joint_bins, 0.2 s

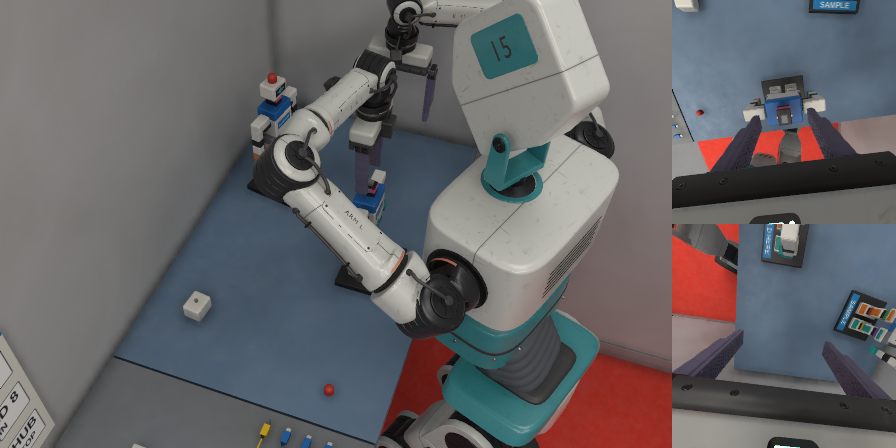R joints 110 44 -93 93 -75 100 -61, 475 -223 291, 0 1 -100, 93 37 0, 128. L joints 124 12 -100 96 -58 84 102, 377 -10 304, 1 0 -100, 37 -93 1, 74. Torso joints 338. Base. Camera -293 857 1389, 43 -50 -75, -75 -66 1

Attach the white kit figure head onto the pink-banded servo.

128 128 128 128 128 128 128 255 123 136 124 124 122 130 114 148 128 128 128 128
